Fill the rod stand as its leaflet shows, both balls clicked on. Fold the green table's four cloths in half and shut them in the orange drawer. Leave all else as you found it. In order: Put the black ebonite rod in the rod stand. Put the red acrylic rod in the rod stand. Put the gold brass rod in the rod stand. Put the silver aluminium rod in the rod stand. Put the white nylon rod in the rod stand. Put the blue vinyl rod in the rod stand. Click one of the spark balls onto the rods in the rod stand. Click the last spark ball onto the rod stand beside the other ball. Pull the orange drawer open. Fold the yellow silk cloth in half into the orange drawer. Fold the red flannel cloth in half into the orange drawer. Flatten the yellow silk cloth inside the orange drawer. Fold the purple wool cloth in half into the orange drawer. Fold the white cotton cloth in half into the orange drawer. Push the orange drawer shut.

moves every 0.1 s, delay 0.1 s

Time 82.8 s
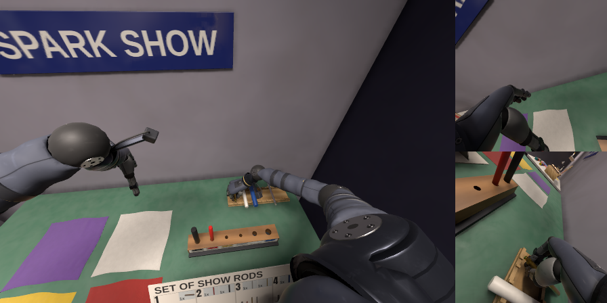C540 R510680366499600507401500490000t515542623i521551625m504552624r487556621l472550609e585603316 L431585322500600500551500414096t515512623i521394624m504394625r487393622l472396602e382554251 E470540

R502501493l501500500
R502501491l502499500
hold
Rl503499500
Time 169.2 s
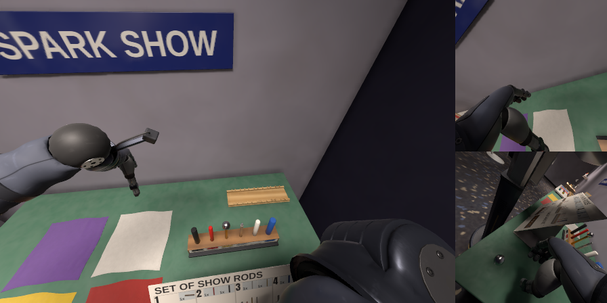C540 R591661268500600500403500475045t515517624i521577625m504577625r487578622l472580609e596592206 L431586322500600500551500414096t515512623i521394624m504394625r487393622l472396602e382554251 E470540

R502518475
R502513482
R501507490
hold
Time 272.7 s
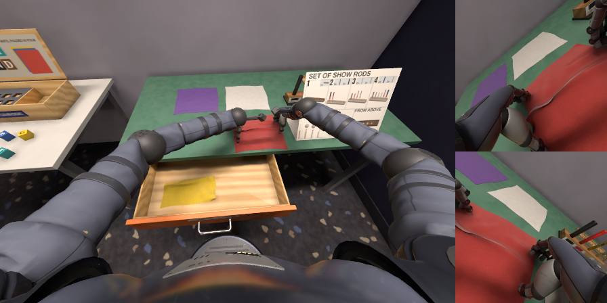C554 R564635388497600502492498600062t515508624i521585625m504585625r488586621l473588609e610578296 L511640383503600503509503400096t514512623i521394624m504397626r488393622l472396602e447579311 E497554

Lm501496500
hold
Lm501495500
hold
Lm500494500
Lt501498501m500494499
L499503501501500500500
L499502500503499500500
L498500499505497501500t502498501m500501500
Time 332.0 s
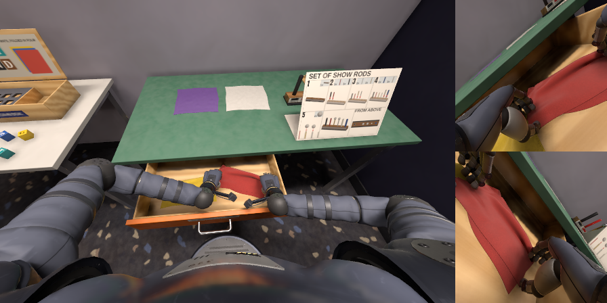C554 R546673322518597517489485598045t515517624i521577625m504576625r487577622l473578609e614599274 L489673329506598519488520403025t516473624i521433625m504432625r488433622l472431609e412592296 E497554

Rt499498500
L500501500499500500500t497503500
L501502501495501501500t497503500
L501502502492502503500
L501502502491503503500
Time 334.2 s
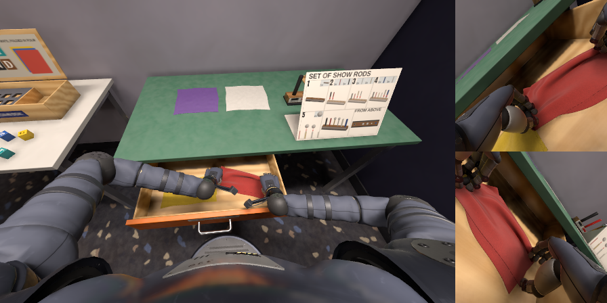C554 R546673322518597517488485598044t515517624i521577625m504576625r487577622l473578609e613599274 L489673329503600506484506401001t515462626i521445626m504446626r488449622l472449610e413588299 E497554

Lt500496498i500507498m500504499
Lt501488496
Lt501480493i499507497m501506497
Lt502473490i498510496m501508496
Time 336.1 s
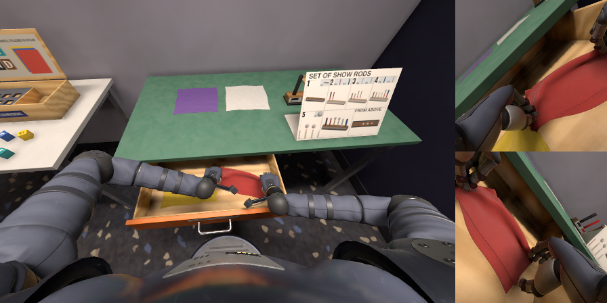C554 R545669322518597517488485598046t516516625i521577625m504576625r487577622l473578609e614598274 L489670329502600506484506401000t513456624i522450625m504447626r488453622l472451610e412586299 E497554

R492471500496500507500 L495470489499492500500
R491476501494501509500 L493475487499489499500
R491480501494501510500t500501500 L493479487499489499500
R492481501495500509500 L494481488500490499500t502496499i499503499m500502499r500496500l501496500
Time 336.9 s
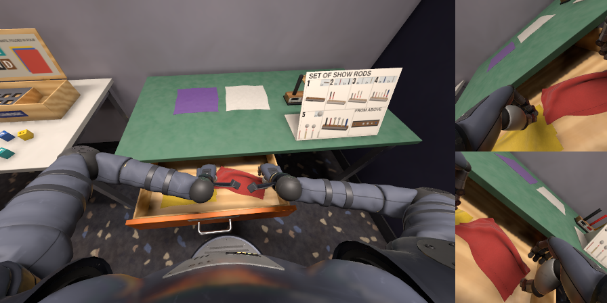C554 R538651322497600506492494599044t515517625i521577625m504576625r487577622l473578609e620590275 L485651320503600505508505400000t513456625i521449626m504449626r488449622l473448610e407583299 E497554

hold
R500500500 Lt502496499i499503499
Lt501496499
hold
Lt501497499i500502499
hold
Lm501501500
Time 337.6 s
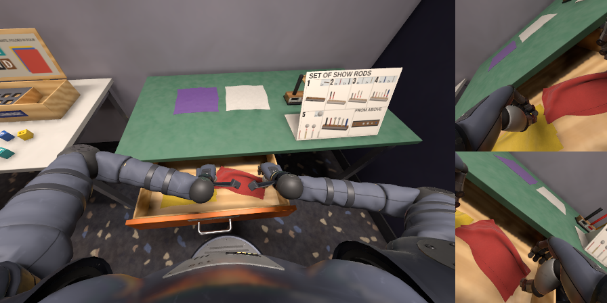C554 R538650322496600505492495600044t515517625i521577625m504576625r487577622l473578609e620589275 L485650320503600505509505401000t513457624i521449626m503449625r488449622l473447610e408582300 E497554

hold
hold
Lm500502499
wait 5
Lt501497498
hold
hold
R500505499501501500500t500504500i500497500m500496500r500496500l500498500 L501505501502500500500
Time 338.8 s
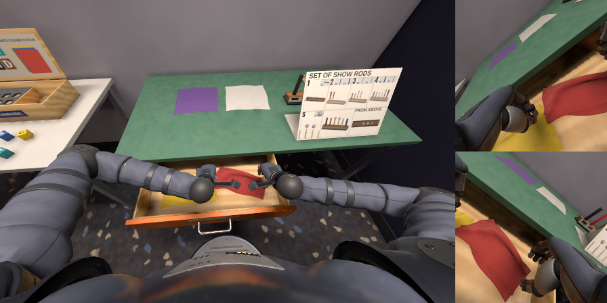C554 R538651322496600505492495600044t515517625i521577625m504576625r487577622l473578609e620589275 L485650320503600505509505401000t514457624i521449626m504450625r488449622l473447610e408582300 E497554

R500511498502501500500t500512500i500488500m500488500r500488500l500489500e499503498 L503511503504501499500t501499500i500499500m500499500r500498500l499498500
R500517497503501501500t500512500m500488500r500488500e498506496 L504517504506501499500t501505500i500494500m500494500r500494500l499493500
R501520496504502501500t500512500i500488500m500489500r500489500l500489500e498508494 L504519505507501498500t501510500i501492500m500494499r500493499l501494499
R501521495504502501500t500505498i500497499m500498499l500493500 L505520506508501498500i500492500m500492500r500492500l500493500
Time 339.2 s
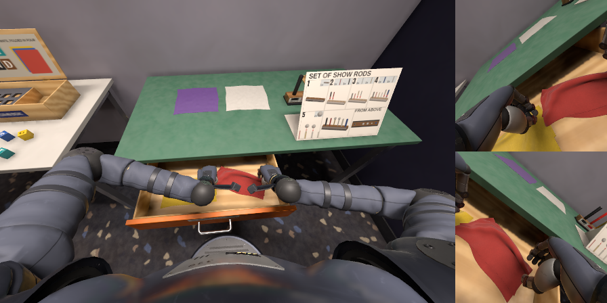C554 R538655321496600507493492599025t515527625i521567625m504566626r487567622l473570609e619591274 L486655321503599511508510401000t514458624i521447625m504448625r488447622l472445610e409585299 E497554

R500521496505502501500t500502500i500497500m500497500l500497500 L505521506508501498500r500495500l500495500
R500521496505502501500t500503499i500498500m500498500l500498500 L505521505507501498500t500502501
R500521496504502501500t501511497i500493499m500496499 L505521505507501499500e509512497
R500520498t500501500i500499500m500499500 L504520505506501499500
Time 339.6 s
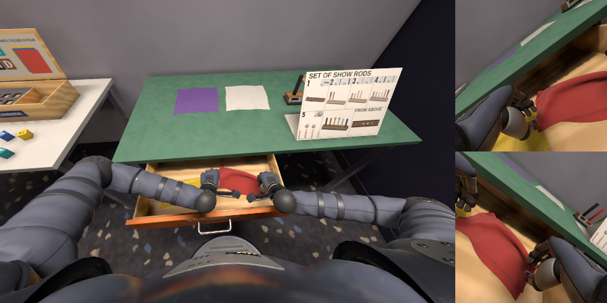C554 R538664320495599514496486599014t515532624i521562625m504561625r487561622l473563609e618596271 L488664324506598521507521402013t515468624i521439625m504440625r488439622l472438609e412591297 E497554

R500518499501501500500t500505499i500497499m500498499 L502519503504501499500t500499500i500501500
R500514500t499495502i500502501m500501501 L501515501
R500510499501500500500 L500511500
R500505499 L500506500
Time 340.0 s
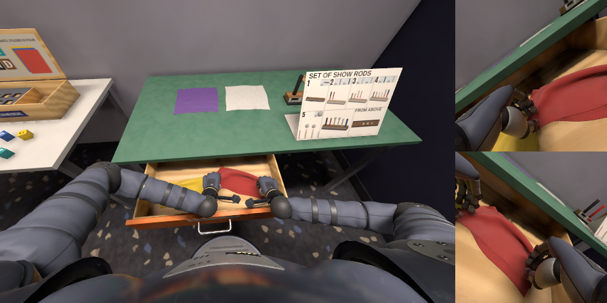C554 R538671319495599516498484599006t515538623i521558625m504559625r487561622l473562609e616599269 L489671326508596527506527404012t515467624i521440625m504440625r488439622l472437609e415595295 E497554

R500502500
hold
Lt501501500
Rt501498501
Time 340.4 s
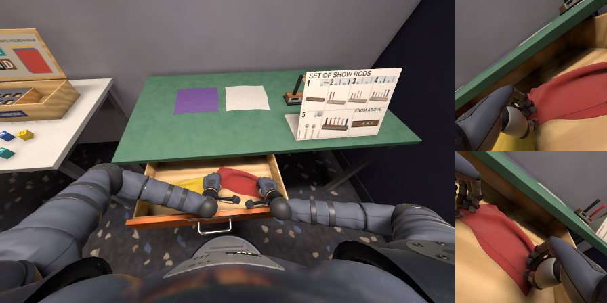C554 R538673319495598517497483598010t515535624i521560626m504560626r487561622l473562609e615600269 L489673326508596527506527404011t514466624i521440625m504440625r488439622l472437609e415596295 E497554

R501501501
R501501504501500500500t501497501 L499500502t501502501
R500501508502499500500t501497500 L499500504501499500500
R500501512502499500500 L500500507501498500500
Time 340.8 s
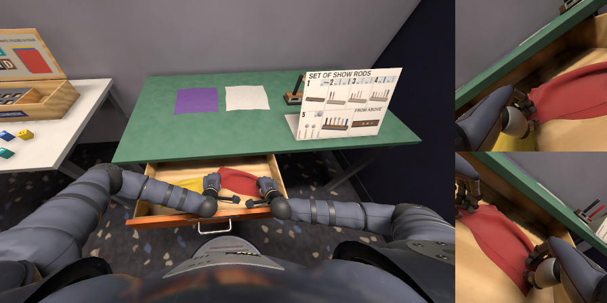C554 R538673320494598518497482598012t515533625i521560626m504560626r487561622l473562609e615600269 L489673326508596527506527404012t515467624i521440625m504440625r488439622l472437609e415596295 E497554

R500501514503499500500 L500501508501498500500
R501501515503499500500t500499500 L500501508t500501500e504498503
R501501514503499500500 L499501507502499500500t499501500
R500501515503499500500t499500500e498499506 L499501508502498500500
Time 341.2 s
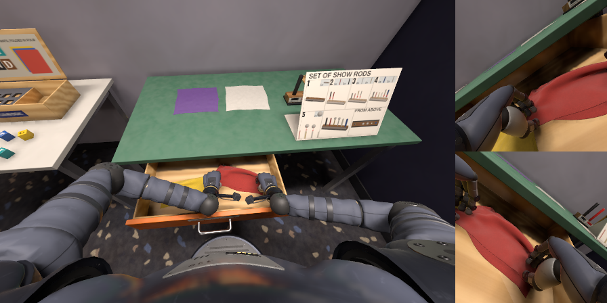C554 R538673326494598521496478598013t516532624i521560626m504560626r487561622l473562609e615600270 L489673329507595529508528404012t516467624i521440625m504440625r488439622l472437609e416596295 E497554

R500501515503499500500e498499506 L500501508
R500501514503499500500e498499505 L500501508501499500500
R500501512503499500500 L500501507502499500500
R500501509502499501500 L500501505
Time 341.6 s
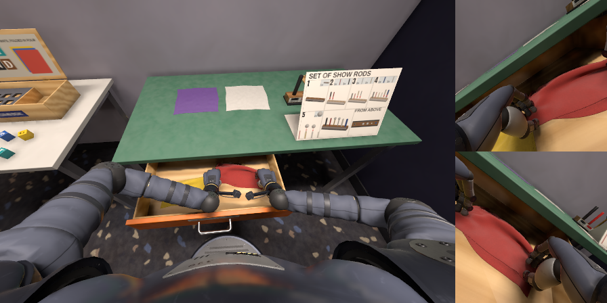C554 R538673332494597525494474596013t515533624i521560626m504560626r487561622l473562609e614600272 L489673332507595531510530405012t515467624i521440625m504440625r488439622l472437609e417596296 E497554

R500501507502499501500t500500501 L500501504501499501500
hold
hold
hold
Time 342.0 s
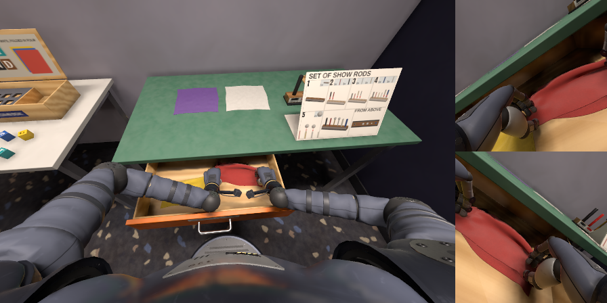C554 R538672334492596527493472596011t515534625i521560626m504560626r487561622l473562609e613600273 L489673334506594532511532406011t515466624i521440625m504440625r488439622l472437609e418596296 E497554

Rt500499500
R500501501
R500501504501500500500 L499501503501500500500
R500501508502500500500 L499501506
R500501512504500500500t499499500 L498501509502500500500t499502501
R500501515505501500500 L498501511503500500500
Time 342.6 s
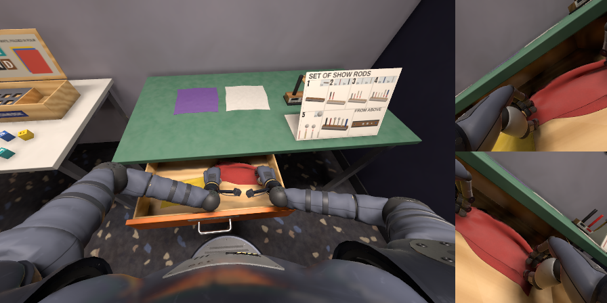C554 R538672336492595529493470595011t515534625i521560626m504560626r487561622l473562609e613600273 L488673335506594533511533406012t515467624i521440625m504440625r488439622l472437609e418596296 E497554

R500501516505501500500 L499501512504499500500
R500501516505500500500 L499501512504499500500
R500501515504500501500t500498500 L499501511503500501500t500502500e504499503
R500501514504500501500 L498502510503500501500e504498503
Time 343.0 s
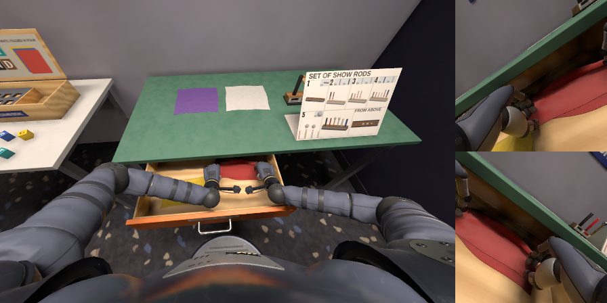C554 R538672343492593536494464593011t514534624i521560626m504560626r487561622l473562609e611602274 L488672340505592538512538408012t514467625i521440625m504440625r488439622l472437609e419597296 E497554

R500501511504500500500 L499502508503500500500
R500500509 L499501506
R499501505501501500500 L500501503501500500500
Lt500502501
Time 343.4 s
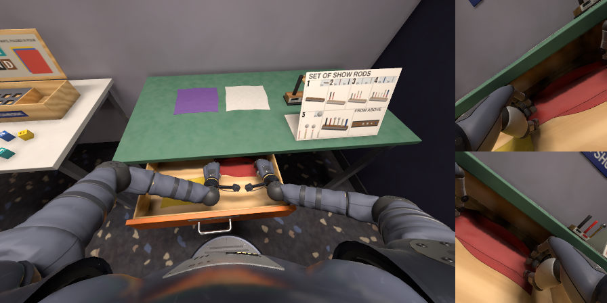C554 R538672347492591540494460591012t515533624i521560626m504560626r487561622l473562609e610603275 L487672343505591541511540409012t515467624i521440625m504440625r488439622l472437609e420596297 E497554

hold
Rt501498501
R500499499t501494501i500504500m500504500r500504500l500505500 L500500499t500506500i500496500m500496500r500496500l500496500
R499492495498499500500t501487501i500509500m500509500r500509500l500508500 L499493495497500500500t501513500i500491500m500491500r500491500l500491500
R496485490495499499500t501486500l500508500e508490504 L496485489494500500500t501514500
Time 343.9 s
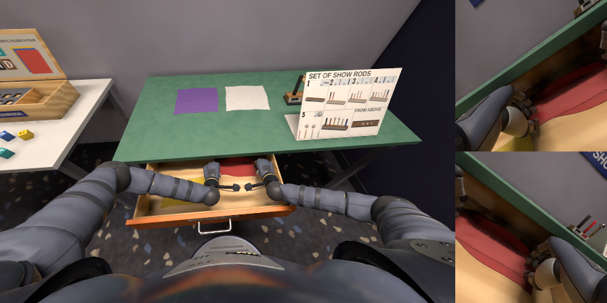C554 R538672347492591540495460591013t515533624i521561626m504561626r487562622l473564610e609603275 L487672343505591541511541409013t515467625i521439625m504439625r488438622l472436609e420596297 E497554

R489481482492500499500t500492500e505491507 L489480482492501501500t500508500m500495500
R481482475490500498500t499500500e499496507 L480482476491501501500t499500500
R471488476492499499500t499504500e489505508 L470488477492501501500t500497500
R464493480495499499500e479513510 L463494481495500500500t500497500
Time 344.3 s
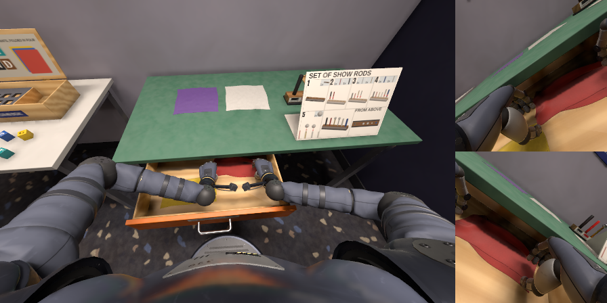C554 R534665339493595530494469595033t515521625i521569626m504569626r487570622l473571610e611600276 L483665335504595531510531405033t515479625i521431625m504431625r488430622l472428609e411591297 E497554

R461496483496500499500e474517510 L460497484496500500500
R460496484496500499500e471518509 L460496484496500500500
R461496483497500500500e469517508 L460496484496500500500
R461496483497500500500e468516508 L461496483497501500500
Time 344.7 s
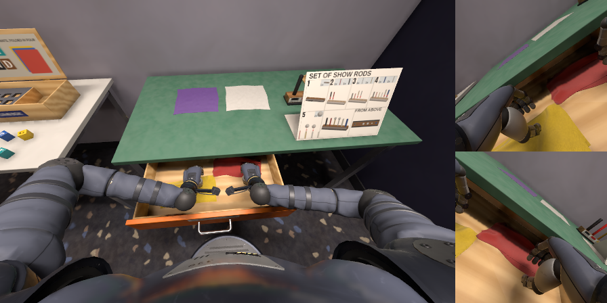C554 R518663331494597523493476597030t515524625i521569626m504569626r487570622l473571610e601606280 L466663327504597525510524403030t515476625i521431625m504431625r488430622l472428609e396584290 E497554

R461496482497500499500e466516507 L461496484497501501500
R461496483496500499500e465515506 L460496484496500501500
R461496483496500500500e464514504 L460496484496500500500e467485463
R462496483497500500500e463512503 L461496484497500500500e469485460
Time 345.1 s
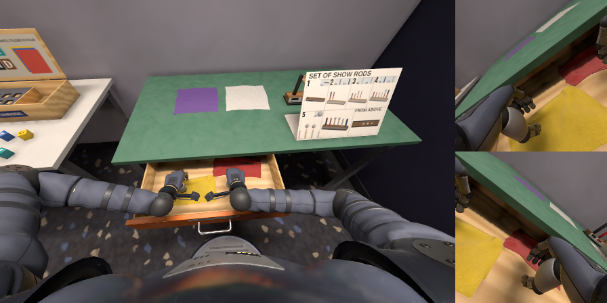C554 R501661323495598519492481598030t515524625i521569626m504569626r487570622l473571610e586613283 L450661320504598520509519402030t515476625i521431625m504431625r488430622l472428609e382576280 E497554

R464496483497500499500 L462497484497500500500e474482464
R467497485497500499500 L466497486497500500500e477483464
R474498489 L473497489e484489469
R481498492498499500500 L480498492498500500500e489491477
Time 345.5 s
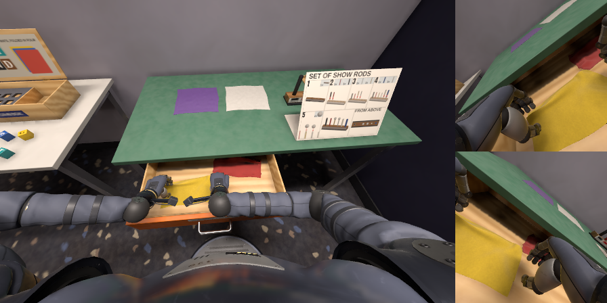C554 R486660316496599514492486599030t515524625i521569626m504569626r487570622l473571610e571617284 L434660313504599515509515402030t515476625i521431625m504431625r488430622l472428609e371569264 E497554

R490499496 L489499496
R497499499
hold
hold
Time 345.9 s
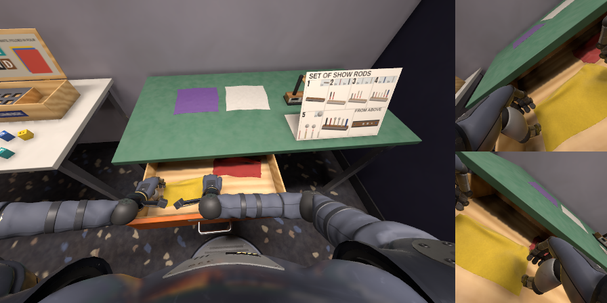C554 R481659314496599512492487599030t515524625i521569626m504569626r487570622l473571610e566618284 L428659311504599513509513401030t515476625i521431625m504431625r488430622l472428609e368567258 E497554

R501505499 L502505499
R502512499500500501500 L505511499
R503518499 L507516500
R504520499499500501500 L508519500499500499500
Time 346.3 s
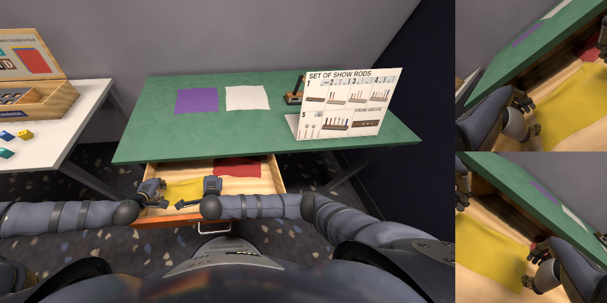C554 R481662314496599512492487599030t515524625i521569626m504569626r487570622l473571610e567619283 L429662311504599513509513401030t515476625i521431625m504431625r488430622l472428609e369568259 E497554

R504520499499500501500 L507520500
R503519500 L506519500
R501515499500500501500 L503515500
R500511499 L501511500
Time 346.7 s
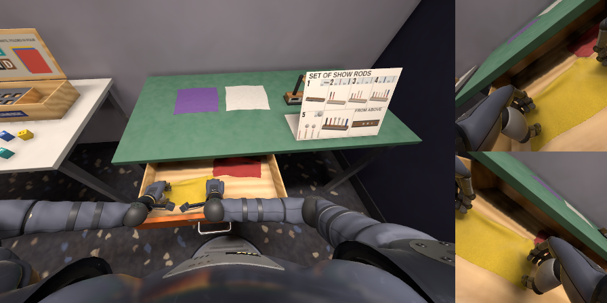C554 R482670314495599512492488599030t515524625i521569626m504569626r487570622l473571610e568620280 L432670311505599512509512401030t515476625i521431625m504431625r488430622l472428609e372574263 E497554

R500506500e500499501 L500506499
Re500499503
hold
Rt501500500
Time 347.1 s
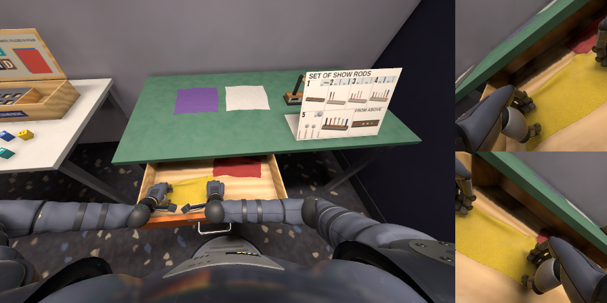C554 R482673314494599512492488599030t514525625i521569626m504569626r487570622l473571610e568620280 L432673311505599512509512401030t515476625i521431625m504431625r488430622l472428609e373576264 E497554

hold
Rt501505500i500494500m500494500r500494500l499496500 L499500501t500495500i500505500m500505500r500505500l500505500
R496501501t500505500 L496500502
R492501502t500505500i500493500m500494500r500494500l500495500 L493500502t500495500i500505500m500505500r500505500l500505500
R489500503501500500500t500504500m500496500r500495500l500494500 L490500503501500501500t500495500i500505500m500505500r500505500l500505500e498495499
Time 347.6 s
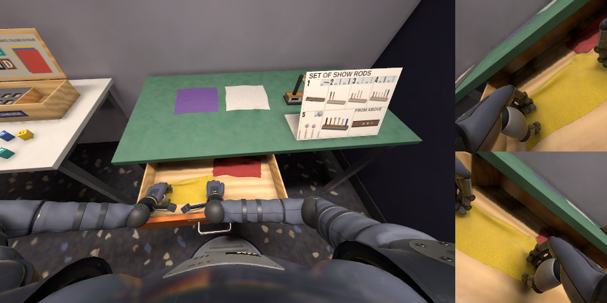C554 R482673314494599511492488599022t515528624i521565626m504565626r487565622l472568610e568620280 L432673311505599512509512401022t515472625i521435626m504435625r488434622l472432609e372576263 E497554

R489500505502500500500t500501499i500498499m500498499r500494500l500492500 L488500505t500499500i500501500m500501500r500506500l500506500
R490500508503500500500t501510497i500494498m500496498r500493500l500492500 L490500507502500501500t500492498i499505499m500502499r500506500l500506500
R493500510503501500500t502516495i500490497m500495498r500494500l500494500 L493500509503500501500t500499500i500501500m500501500r500502500l500502500
R497499512504501501500t502517494i500490497m500495498 L496500511504500500500t500493498i500504499m500502500r500503500l500503500
